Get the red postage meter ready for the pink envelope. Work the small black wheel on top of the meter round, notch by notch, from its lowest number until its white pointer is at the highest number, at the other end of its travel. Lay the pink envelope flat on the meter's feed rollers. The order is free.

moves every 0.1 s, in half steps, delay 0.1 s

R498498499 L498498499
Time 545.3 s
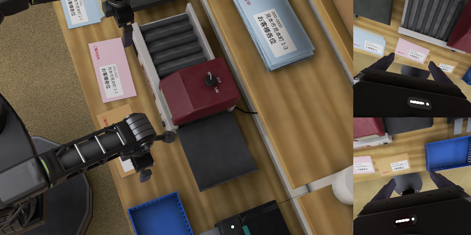C570 R504810325500600500541500409110e431728284 L490810427500600500541500409110e412736395

L509498492503500497500
L526498480506498489500
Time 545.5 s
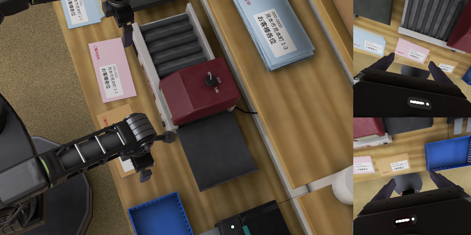C570 R504810325500600500541500409110e431728284 L490810427500600500541500409110e412736395

L549496468511498483500
L568494455516498477500
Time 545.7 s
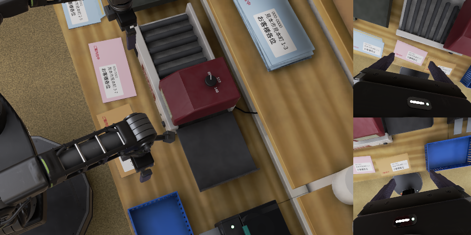C570 R504810325500600500541500409110e431728284 L494810425505600503542501409110e411736394

L580494446517496473500
L584492444518496471496
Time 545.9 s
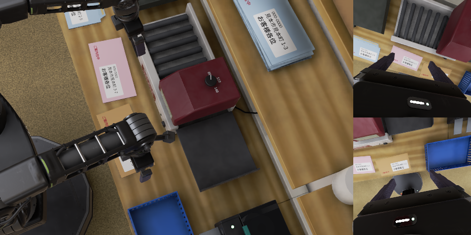C570 R504810325500600500541500409110e431728284 L503809419514599510543503410110e412735391

L585494446517498470500
L587496447516498471488
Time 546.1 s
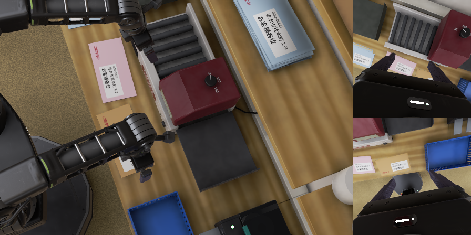C570 R504810325500600500541500409110e431728284 L513809413524596517545504411106e413735387

L587496447514498470500
L588496448514498470486
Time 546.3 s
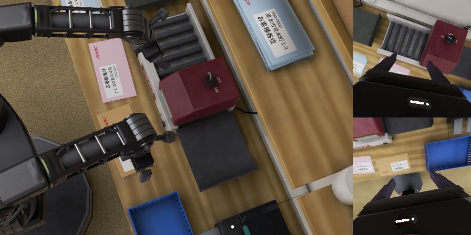C570 R504810325500600500541500409110e431728284 L522809407534591522546505411094e415736382

L588496448514498467500
L588494448514500467487
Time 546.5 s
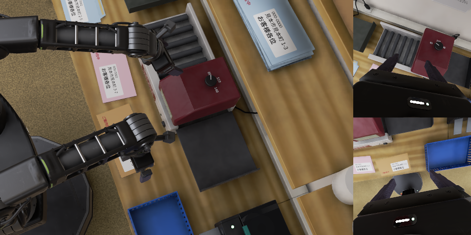C570 R504810325500600500541500409110e431728284 L533809401544586527547504412083e418738377

L583492449512500469500
L578490452511502470486
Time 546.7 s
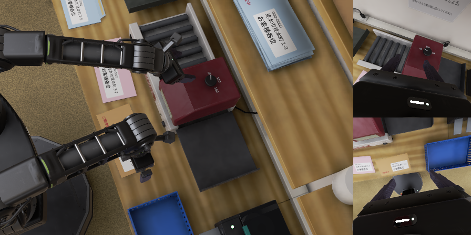C570 R504810325500600500541500409110e431728284 L542808395553578531548503412072e422740371

L563496464509502476500
L545504480505502484496
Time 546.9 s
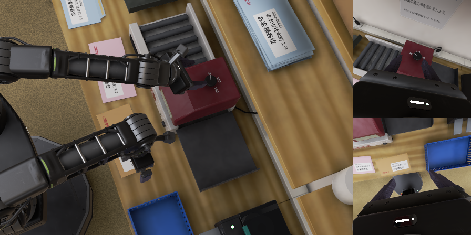C570 R505810325500600500541500409110e431728284 L551807390561572534547501412061e425743365

L528508491503502490500
L512508502
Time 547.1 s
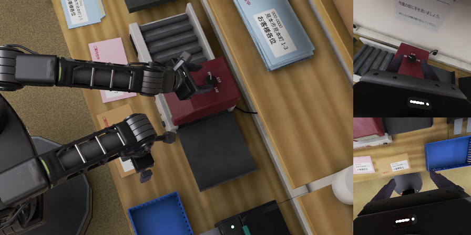C570 R505810325500600500541500409110e431728284 L555809388565568535547501412060e427746362

L503502503500500497500
hold
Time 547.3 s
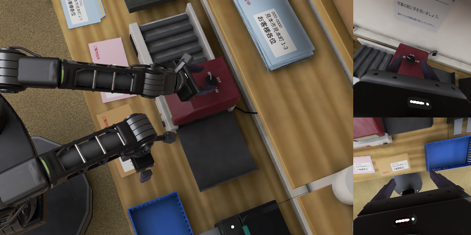C570 R505810325500600500541500409110e431728284 L557809388565567535547500412060e429747361

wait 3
L496498502
L495496503
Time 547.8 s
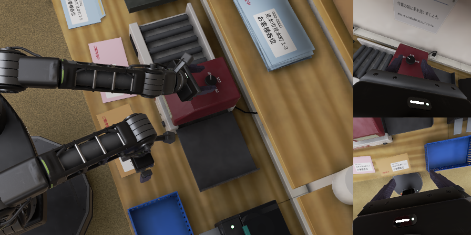C570 R505810325500600500541500409110e431728284 L557809388566567535547500412060e429747361

L496496502
hold
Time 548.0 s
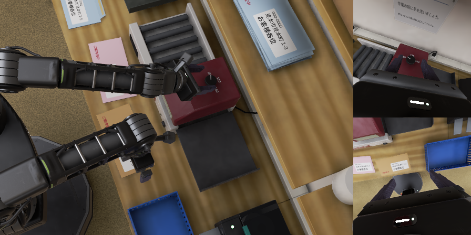C570 R505810325500600500541500409110e431728284 L556809388566567535547500412060e428747361

hold
L499502502500500500490
L508516506
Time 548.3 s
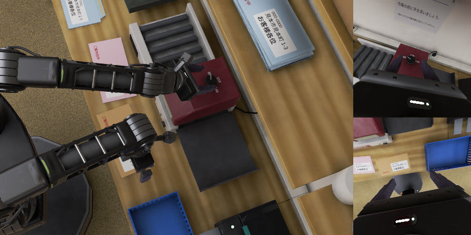C570 R505810325500600500541500409110e431728284 L556809388566567535547500412060e428747361

L517532511
L521538512
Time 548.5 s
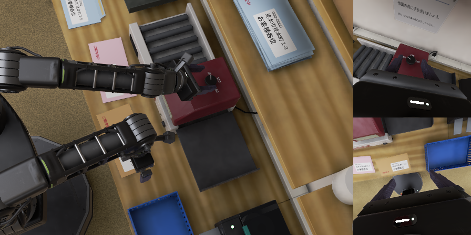C570 R504810325500600500541500409110e431728284 L557811389566567535547500412060e430748361

L520534511
L518528512
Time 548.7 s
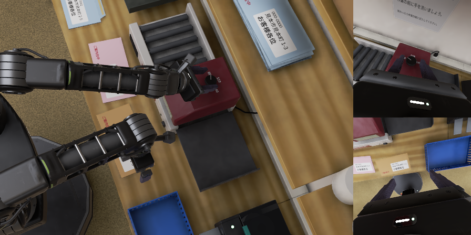C570 R505810325500600500541500409110e431728284 L560815390565567535547500412050e433751361

L515522510
L508510506
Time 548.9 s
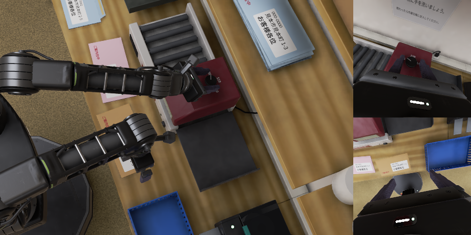C570 R505810325500600500541500409110e431728284 L562819392565567535547500412050e435754362

L502502501
hold
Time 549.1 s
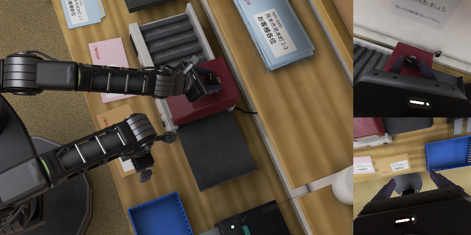C570 R505810325500600500541500409110e431728284 L564821392565567535547500412050e437755362

L496498502500500500478
hold
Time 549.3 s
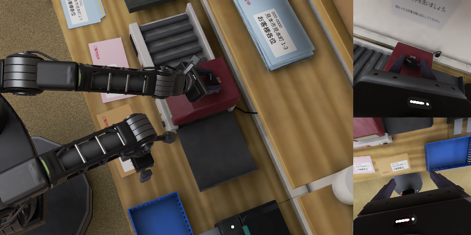C570 R505810325500600500541500409110e431728284 L564821392566567535547500412050e437755362

hold
hold
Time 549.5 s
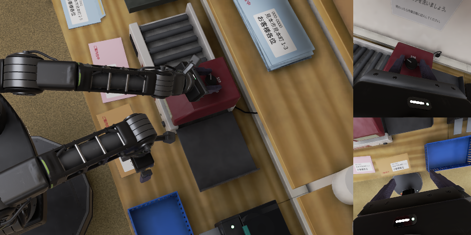C570 R505810325500600500541500409110e431728284 L564821392566567535547500412050e437755363

hold
hold
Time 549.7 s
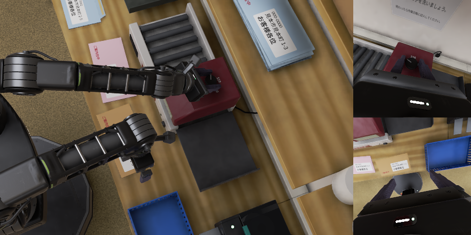C570 R505810325500600500541500409110e431728284 L564821392566567535547500412040e437755363

hold
hold
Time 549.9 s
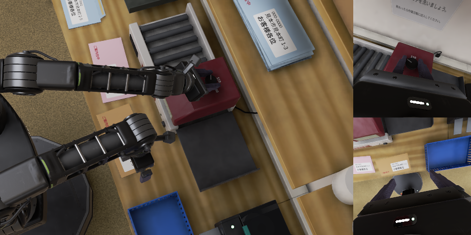C570 R505810325500600500541500409110e431728284 L564821393565567535547500412037e437755363

hold
L500496497500508500500
L500498497500518500500
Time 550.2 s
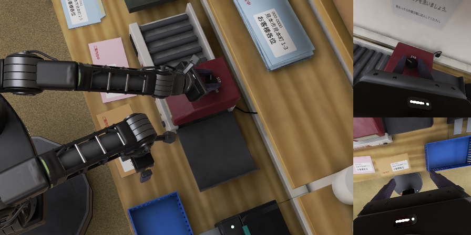C570 R505810325500600500541500409110e431728284 L564821393566567535546500411037e437755363

L501498496500528500500
L501498496500534500500
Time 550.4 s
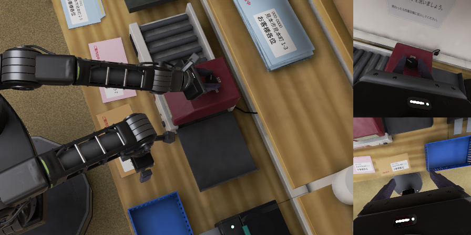C570 R504810325500600500541500409110e431728284 L564821392568567529538501408037e436753365

R497500500 L501498496498534499500
L499500494497534500500
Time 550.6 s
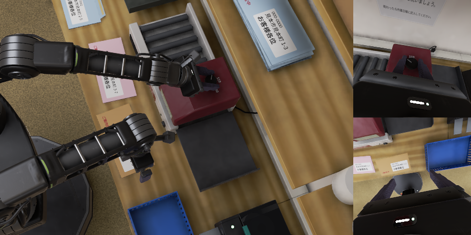C570 R504810325500600500541500409110e431728284 L564821392571567520526501403037e434751372

L499500494497536500500
L499500494497534497500
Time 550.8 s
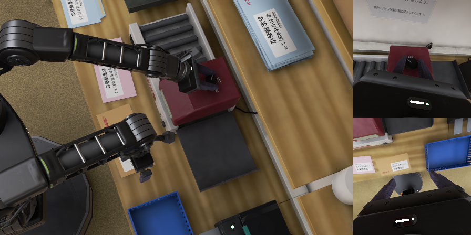C570 R504810325500600500541500409110e431728284 L564821391573568510512501401037e433750380

L501500493496534499500
L501500493497534500500
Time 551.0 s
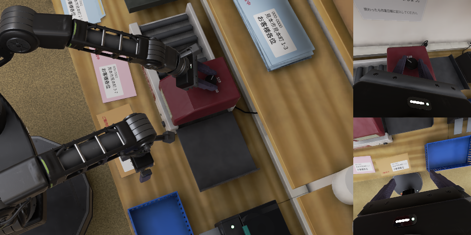C570 R504810325500600500541500409110e431728284 L564821391574567500499501400037e432750389

L499500492497534500500
L499500492497536500500
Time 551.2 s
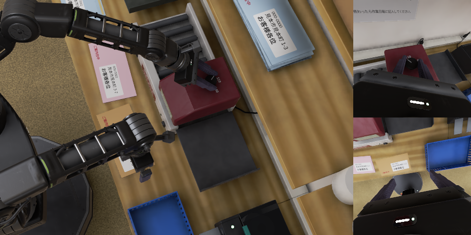C570 R504810325500600500541500409110e431728284 L564821391573568490485501401037e432752398

L499500492497536500500
L499498492496534499500
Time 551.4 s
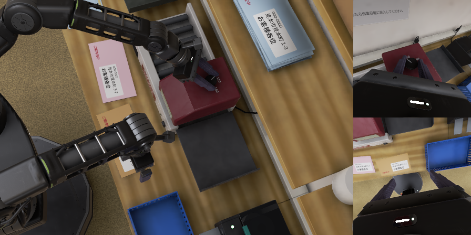C570 R504810325500600500541500409110e431728284 L564821390571568480472501404037e432756405

L499498492496534499500
L499498492497534500500
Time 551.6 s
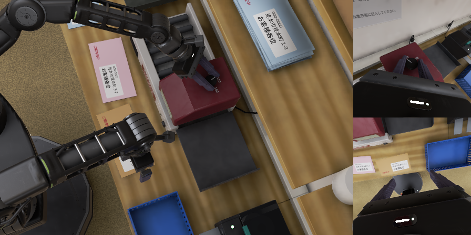C570 R504810325500600500541500409110e431728284 L564821390568568471459501409037e433761411

L499498492497534500500
L499498492497534500500
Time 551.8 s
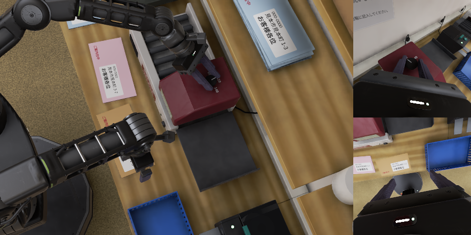C570 R504810325500600500541500409110e431728284 L563821390563568462447501415037e435766414

L499498492497528500500
L498498493497522500513
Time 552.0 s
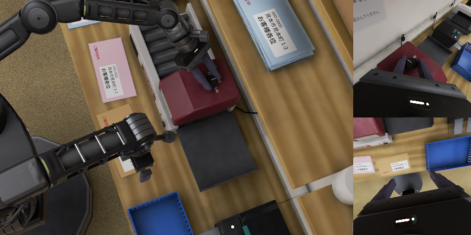C570 R504810325500600500541500409110e431728284 L563821389558568454437501423037e439772414

hold
hold
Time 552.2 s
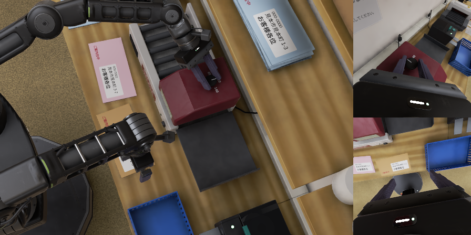C570 R504810325500600500541500409110e431728284 L563821389554568450431501427037e442777413

L499498494497500500500
hold
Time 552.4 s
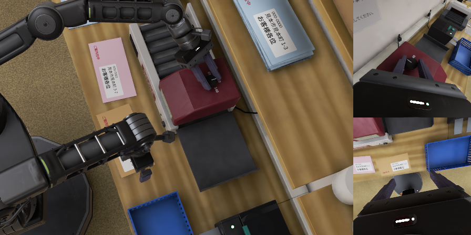C570 R504810325500600500541500409110e431728284 L563820389554567450431501427042e442777412

hold
hold
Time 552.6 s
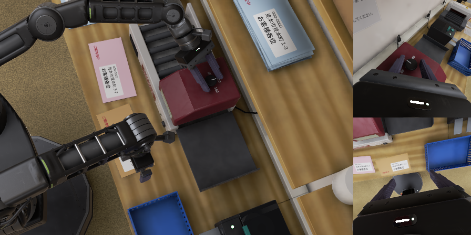C570 R504810325500600500541500409110e431728284 L563820388554567449431501427050e442778412

L497500500499492502500
L499500502499482502500
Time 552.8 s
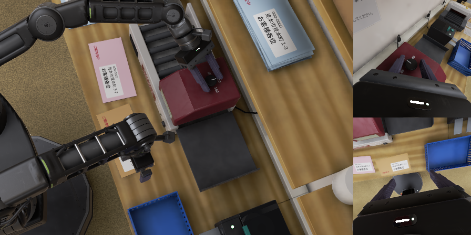C570 R504810325500600500541500409110e431728284 L563820388554567450432500427050e443778412

L500498503500472500500
L500498503501466498500
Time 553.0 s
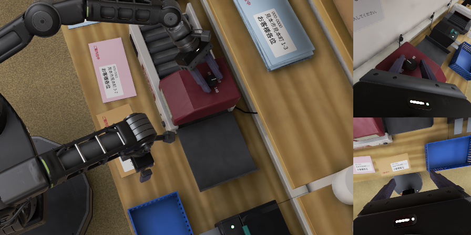C570 R504810325500600500541500409110e431728284 L564821389558567454439499421050e440775413

L497498503501466498500
L497498503500466500500
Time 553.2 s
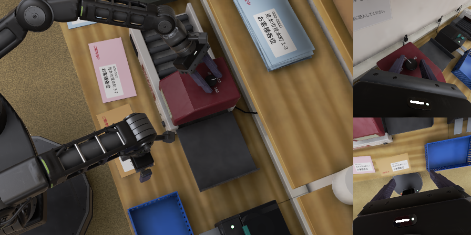C570 R504810325500600500541500409110e431728284 L564821389564567463450500414050e437769414

L500498503500466500500
L500498503500464500500
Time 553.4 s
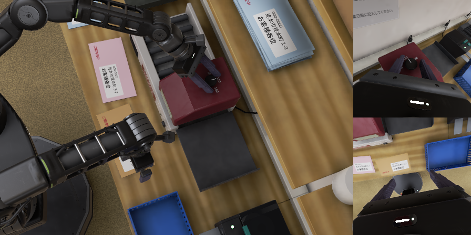C570 R504810325500600500541500409110e431728284 L564821389568567471462500408050e434763412

L499498502500464500500
L497498503500466500500
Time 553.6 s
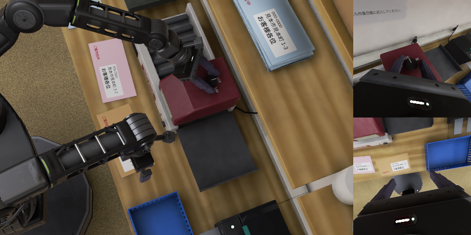C570 R504810325500600500541500409110e431728284 L564821390572567481475500403050e433758408

L499498504500466500500
L499498504500464500500
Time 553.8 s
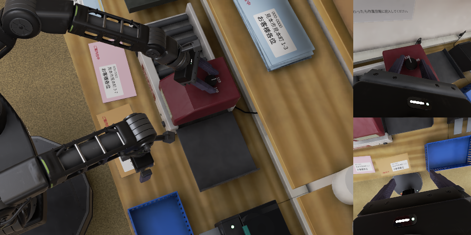C570 R504810325500600500541500409110e431728284 L564821390574567490487499401050e432754402

L497496503502464501500
L497498503502464501500
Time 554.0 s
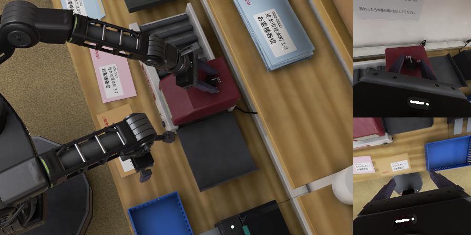C570 R504810325500600500541500409110e431728284 L564821391574567500501499400050e432751394

L499498504500464500500
L498498506500464500500
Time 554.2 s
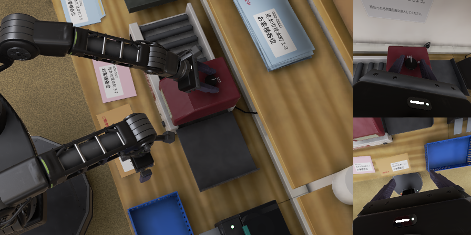C570 R504810325500600500541500409110e431728284 L564821391573567511515500401050e433750384

L496498505502464501500
L496498502503466500500
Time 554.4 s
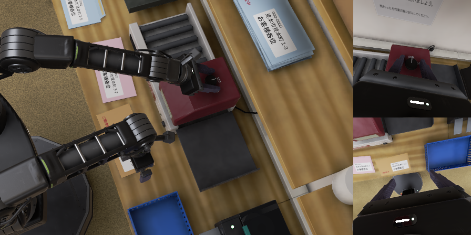C570 R504810325500600500541500409110e431728284 L564821392571567520528500404050e434750376

L496498502501470498500
L496498502500476500500
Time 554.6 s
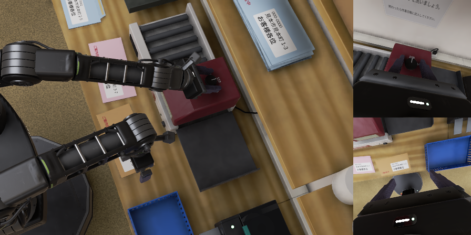C570 R504810325500600500541500409110e431728284 L564820392568567530540500408050e435752368

L496498502500488500500
hold
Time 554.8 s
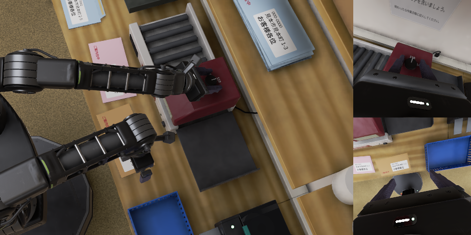C570 R504810325500600500541500409110e431728284 L564820392566567535547500412050e437755364

hold
L497500500500500500478
hold
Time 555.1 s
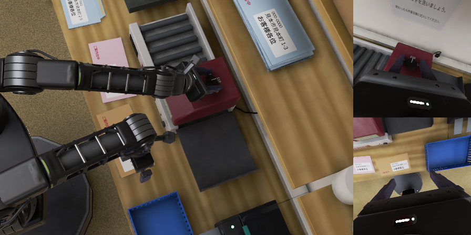C570 R504810325500600500541500409110e431728284 L564820392566567535547500412050e437755363

L499498502
hold
